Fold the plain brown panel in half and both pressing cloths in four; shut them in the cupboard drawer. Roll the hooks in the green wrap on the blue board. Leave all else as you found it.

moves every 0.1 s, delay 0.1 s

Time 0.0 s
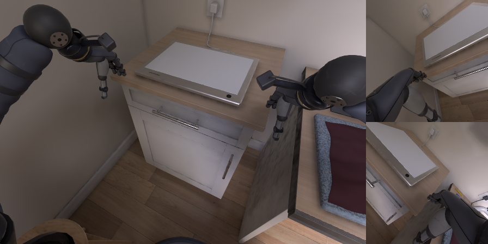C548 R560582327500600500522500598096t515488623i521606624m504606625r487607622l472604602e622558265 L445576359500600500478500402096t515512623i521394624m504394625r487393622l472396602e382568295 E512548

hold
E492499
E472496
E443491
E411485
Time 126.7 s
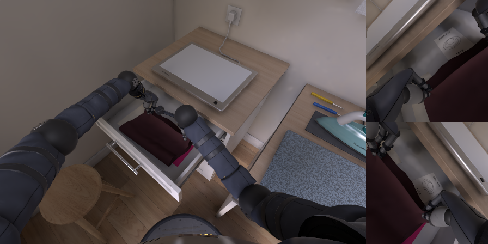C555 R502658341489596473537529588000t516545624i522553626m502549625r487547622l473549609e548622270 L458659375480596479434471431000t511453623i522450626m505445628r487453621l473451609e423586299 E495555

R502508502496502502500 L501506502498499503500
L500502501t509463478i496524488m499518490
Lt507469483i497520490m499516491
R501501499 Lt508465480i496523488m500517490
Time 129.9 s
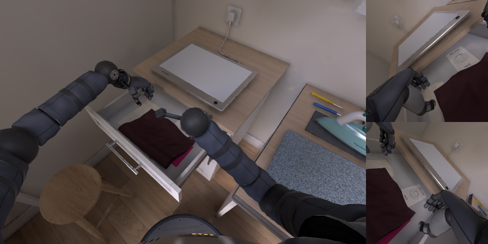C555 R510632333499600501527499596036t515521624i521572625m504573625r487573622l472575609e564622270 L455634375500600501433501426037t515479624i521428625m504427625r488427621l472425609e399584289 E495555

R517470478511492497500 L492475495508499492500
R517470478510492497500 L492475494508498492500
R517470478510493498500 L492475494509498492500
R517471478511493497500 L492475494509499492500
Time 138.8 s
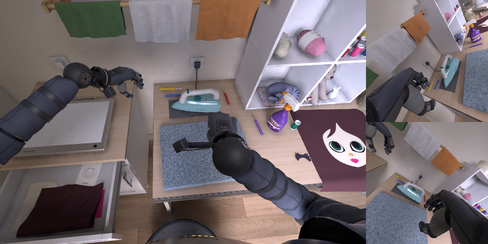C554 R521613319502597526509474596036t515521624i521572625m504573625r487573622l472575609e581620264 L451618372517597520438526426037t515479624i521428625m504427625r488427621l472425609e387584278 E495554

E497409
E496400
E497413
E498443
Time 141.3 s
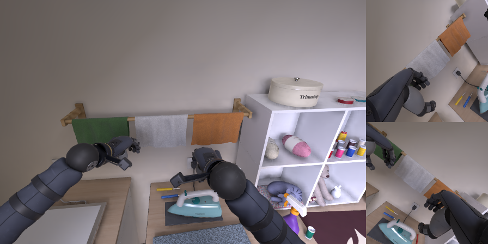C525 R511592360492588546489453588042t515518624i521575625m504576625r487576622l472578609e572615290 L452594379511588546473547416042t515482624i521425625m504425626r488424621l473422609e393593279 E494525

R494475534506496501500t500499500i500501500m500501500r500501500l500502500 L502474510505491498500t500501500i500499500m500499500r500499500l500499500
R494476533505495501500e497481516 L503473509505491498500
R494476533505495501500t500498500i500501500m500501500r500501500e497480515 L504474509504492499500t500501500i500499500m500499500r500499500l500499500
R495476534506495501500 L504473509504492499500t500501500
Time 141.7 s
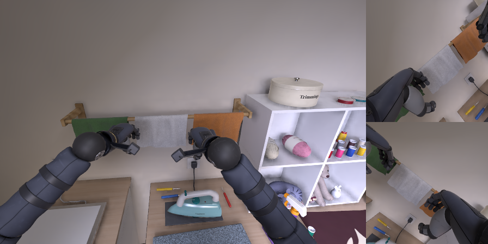C525 R508582375488585552483447583044t515518624i521576625m504577625r487577622l472579609e570607298 L453582383508584553485554417044t515483624i521424625m504423626r488423621l473421609e398591284 E494525

R494477533506496501500 L503475510505492498500
R495484530 L501483515
R495492527501499500500 L499492520501498500500e509489510
R494496526 L498495523
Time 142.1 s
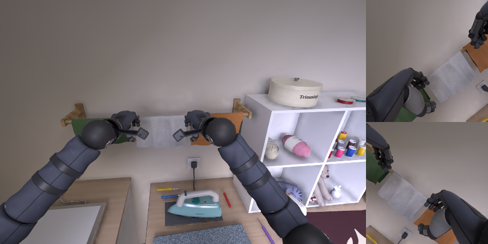C525 R506573390485581557479441578045t515516624i521577625m504577625r487578622l472580609e566599304 L454573389504581559495559419045t515483624i521423625m504423626r488423621l473421609e403588289 E494525

R495496526 L498496523
R495495526 L499496523
R495495525 L498495522
R495495525e494480509 L498495522
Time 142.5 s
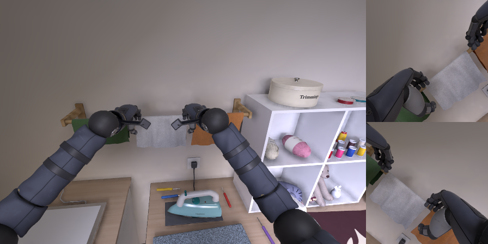C525 R504571401485581556478442578046t515516624i521577625m504577625r487578622l472580609e562593307 L454571399504581558495558419045t515483624i521423625m504423626r488423621l473421609e408583293 E494525

R495495525e498477509 L498495522
R496495526e493478508 L499495522
R496496526e487480507 L499495523
R495496525e484480506 L498495523
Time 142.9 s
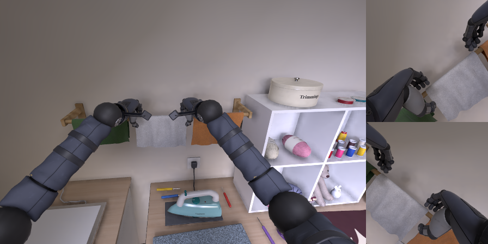C525 R502569412485581556478442578046t515516624i521577625m504577625r487578622l472580609e558584311 L453569408504581558495558419045t515483624i521423625m504423626r488423621l473421609e414578297 E494525

R495495523e484479505 L498496520
R496496514 L499497512
R499499505 L500499504
hold
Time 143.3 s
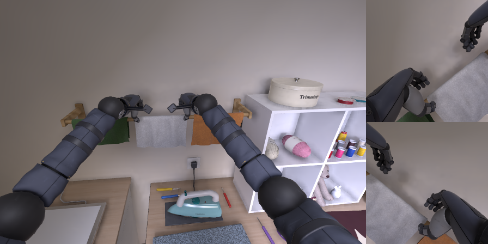C525 R500568421484581556478442578046t515516624i521577625m504577625r487578622l472580609e552576313 L453568417504581558495558419045t515483624i521423625m504423626r488423621l473421609e420572300 E494525

R501499499
hold
hold
L499500500
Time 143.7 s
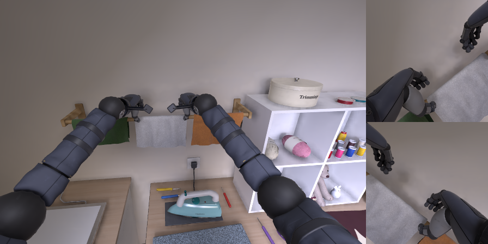C525 R500567422484581556479441578046t515516624i521577625m504577625r487578622l472580609e552576314 L453567417504581559495559419045t515483624i521423625m504423626r488423621l473421609e420572300 E494525

L499500501
hold
L500500500
hold
hold
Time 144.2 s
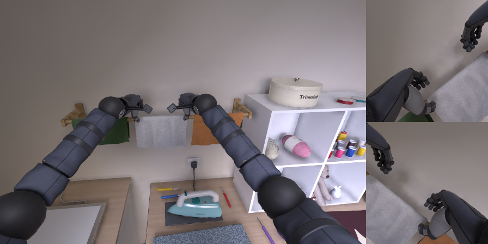C525 R500567422484581556479441578046t515516624i521577625m504577625r487578622l472580609e552576314 L452568417504581559495559419045t515483624i521423625m504423626r488423621l473421609e420572300 E494525

R499504503 L500504503
R498509506 L500509506
R498511507 L501511507
R498511507 L501511508
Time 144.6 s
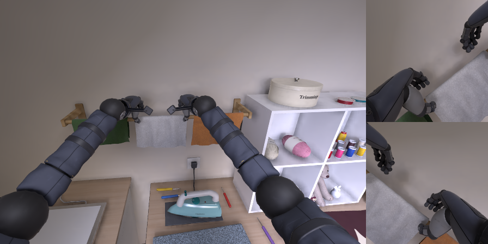C525 R499570423484581556479441578046t515516624i521577625m504577625r487578622l472580609e551576314 L452570419504581559495559419045t515483624i521423625m504423626r488423621l473421609e421572301 E494525

R498510507 L501510508
R498510507 L501510507
R498510507 L500510507
R498510506 L500510506
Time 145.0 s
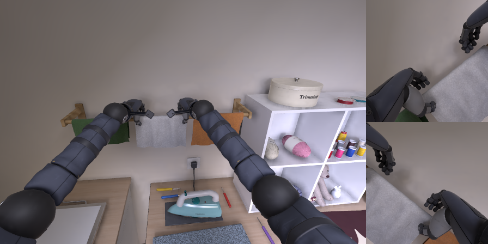C525 R498575427484581556479441578046t515516624i521577625m504577625r487578622l472580609e548575314 L453575423504581559495559419045t515483624i521423625m504423626r488423621l473421609e425572302 E494525

R499506504 L500506504
hold
hold
Rt500504500i500496500m500496500r500496500l500495500 Lt500496500i500504500m500505500r500504500l500503500
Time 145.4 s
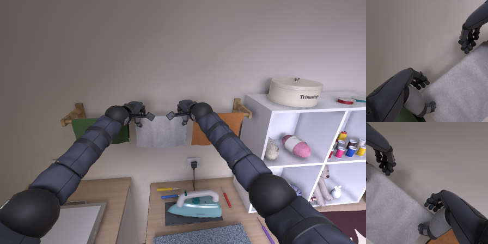C525 R498577428484581556479441578046t515516624i521577625m504577625r487578622l472580609e547574313 L453577424504581559495559419045t515483624i521423625m504423626r488423621l473421609e426572302 E494525

Rt500505500m500495500r500495500l500494500 Lt500495500i500505500r500505500
Ri500496500m500495500r500495500l501494500 Lt500495500i500505500m500506500l500504500
Rt500504500i500496500m500495500r500495500l501494500 L500500500t500496500i500505500m500506500r500504500l500504500
Rt500503500i500496500m500495500r500495500l500494500 Lt500496500i500505500m500506500r500504500l500504500
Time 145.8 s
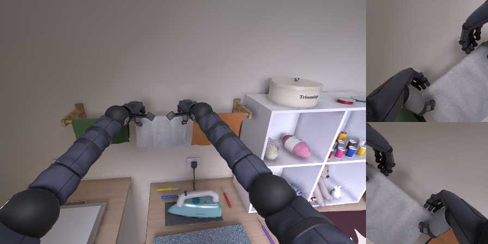C525 R498577428484581556479441578036t515521624i521573625m504572625r487572622l472573609e547575314 L453577424504581559495559419035t515479624i521428625m504429626r488427621l473424609e426572302 E494525

Rt500503500i500496500m500495500r500495500l500495500 Lt500496500i500505500m500506500r500504500l500504500
Rt500503500i500496500m500495500r500495500l500495500 Lt500496500i500505500m500506500r500504500l500504500
Rt500503500i500496500m500495500r500495500l500495500 Lt500496500i500505500m500506500r500504500l500504500
Rt500504500i500496500m500495500r500495500l500495500 Lt500496500i500505500m500506500r500504500l500505500
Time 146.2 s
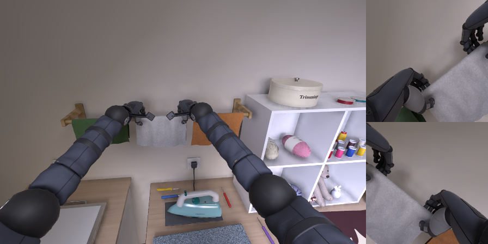C525 R498577428484581556479441578027t515524624i521567625m504566625r487566622l472566609e547575314 L453577424504581559495559419023t515474624i521435625m504437626r488433621l473430609e426572302 E494525

Rt500504500i500496500m500495500r500495500l500495500 Lt500496500i500505500m500506500r500504500l500505500
Rt500504500i500496500m500495500r500495500l500495500 Lt500495500i500505500m500506500r500504500l500505500
Rt500504500i500496500m500495500r500495500l500495500 Lt500495500i500505500m500506500r500504500l500506500
Rt500504500i500496500m500494500r500495500l500495500 Lt500494500i500506500m500507499r500504500l500506500
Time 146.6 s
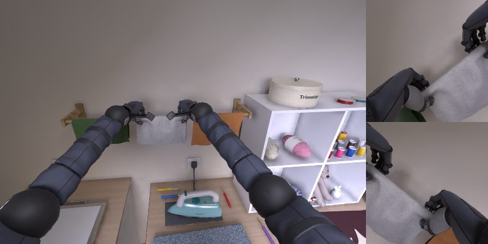C525 R498577428484581556479441578017t515528624i521562625m504560626r487560622l472560609e547575314 L453577424504581559495559419014t515471625i521440626m503443626r488438621l473436610e426572302 E494525

Rt500504500i500495500m500494499r500495500l500495500 Lt500493499i500508499m501508498r500504500l500506500
Rt500505500i500495500m500493499r500494500l500495500 Lt500497499i500504499m501509498r500504500l500506500
Rt500506500i500494500m500492499r501494499l500495500 Lt500491498i500507498m501505498r500511500l500510500
Rt500502500i500492500r501492499l501495500 Lt500487497i500509497m500505497r500511500
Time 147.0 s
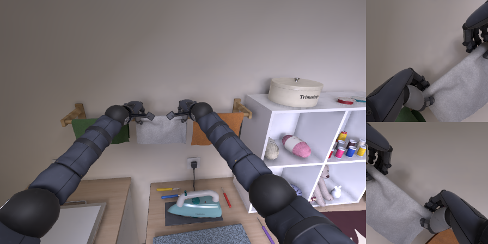C525 R498577428484581557478441578013t515530625i521560626m503556627r487556623l472554609e547574313 L453576424504581559495559419013t515471625i521441627m504446627r488443621l473444610e426572302 E494525

Ri500491499r501496499l501500500
Rt500508499i499493498l501499500
Rt500514497i499491497m501494497r501495498
Rt501515497m501493497r500496498 Lt500487497
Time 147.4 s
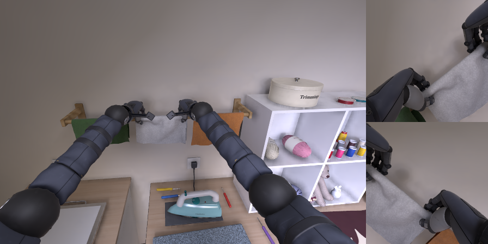C525 R498576428484581557478441578012t515529626i522559627m503554627r487554623l472552610e547574313 L453576424504581559495559419012t515471625i522442626m503446627r486448623l472449610e426572301 E494525

Ri499490497
Rl500498499
Lm501505498
hold
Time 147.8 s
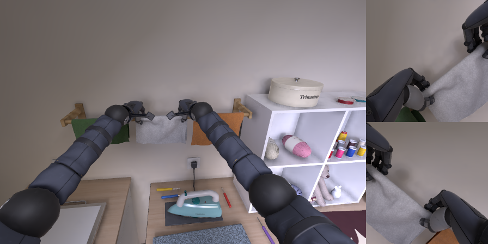C525 R498576428484581557478441578011t515530626i521559627m503553627r486554623l472552610e547574313 L453576424504581559495559419012t516471626i522442626m503446627r486448623l472449610e426572301 E494525

hold
hold
hold
hold
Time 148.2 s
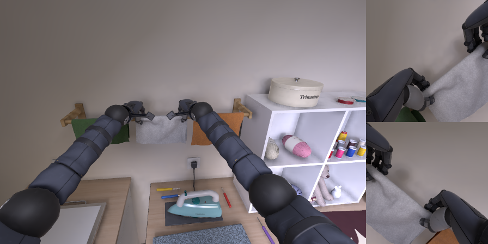C525 R498576428484581556478441578011t515530626i521559627m503553627r486554623l472552609e547574313 L453576424504581559495559419012t516471626i522442626m504447627r486448623l472449610e426572301 E494525

hold
R500499497 L501499497
R500498496 L501498496
R501497495 L500497495
R501496494 L500496494
R501495493 L500494493
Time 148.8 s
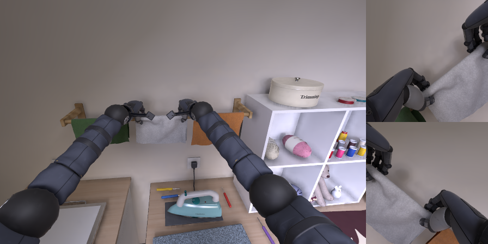C525 R498576427484581556478442578011t515530626i521559627m503553627r486554623l472552609e548574312 L453576423504581558495558419012t516471626i522442626m504446627r486448623l472449610e425572300 E494525

R501493492 L500493492
R502492491m501493497 L500492491
R502491490 L500491490
R502490489t500515497 L500489489l500503499
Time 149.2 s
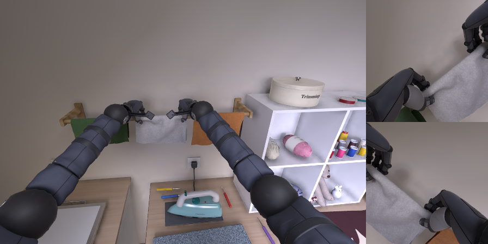C525 R498576426484582556478442578011t515530626i521559627m503553627r486554623l472551609e548575311 L453576422504581558495558419012t516471626i522442626m504446627r486448623l472449610e424572299 E494525

R502489488 L500488488
R503487487t500515496i499489497 L501487487
R503487486t500516496m501492497 L500486486
R503486485 L500485485i499508498
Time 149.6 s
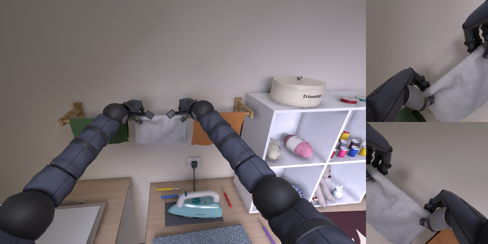C526 R499576424484582555478443579012t515529626i521559627m504553628r486554623l472551609e550576309 L453576420504582557495557418012t516471626i522442626m504447627r487449623l472449610e423573297 E494525

R503485484 L500484484
R503484483i500489496m500492496 L501483482t499485497m500505498
R503483482 L501482481t499484496
R504482480 L501482480i499508497m500506497r501504498
